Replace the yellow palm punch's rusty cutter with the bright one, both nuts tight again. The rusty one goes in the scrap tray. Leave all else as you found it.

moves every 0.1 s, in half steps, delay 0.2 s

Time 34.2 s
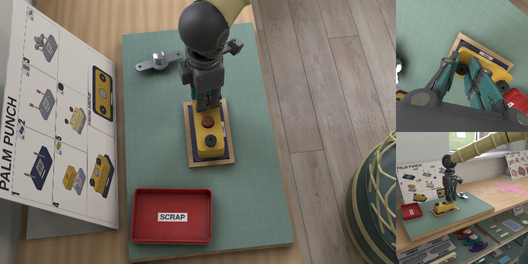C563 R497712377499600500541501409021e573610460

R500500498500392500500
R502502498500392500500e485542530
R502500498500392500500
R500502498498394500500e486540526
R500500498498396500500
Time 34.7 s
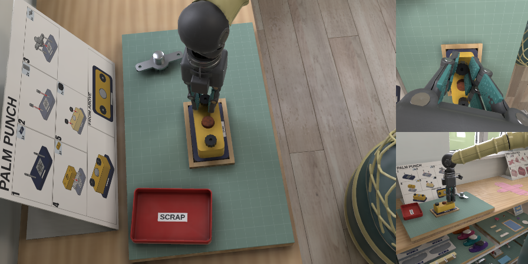C563 R497712377500600501599500489021e568622469

R500500498500396500500e489536520
R502500498500396500500
R502500500500396500500e490534516
R502500500500410500500
R500498498500438498500
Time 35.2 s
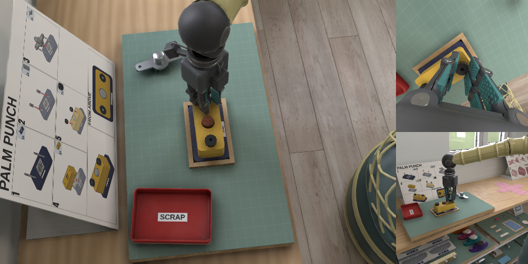C563 R497712377500600500562500578021e565631474

R500496498500460498500
R500494498500468500500e497512505
R502494500500474500500
hold
R500500498500498500500
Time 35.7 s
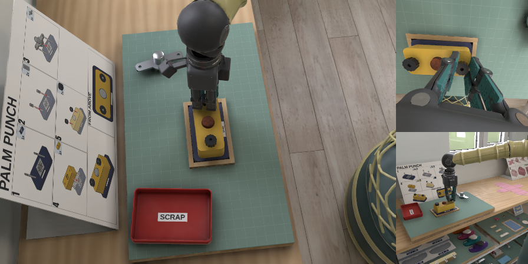C563 R497711377500600500507500600021e563636476

hold
hold
R500490500500490500500
R502478500500486500500
R510472500500506500500
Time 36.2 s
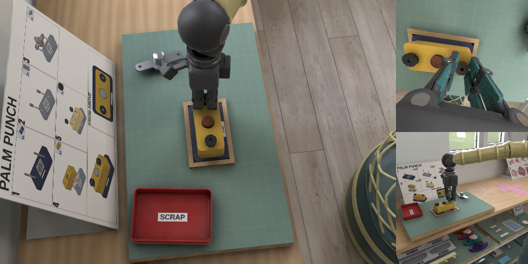C563 R497711377500600500503500600021e563636476

R518472500500534500500
R529484500500562500500e515472505
R537498500500584500500e517472508
R539504500500594500500e519466506
R543502501500596498500e522460503
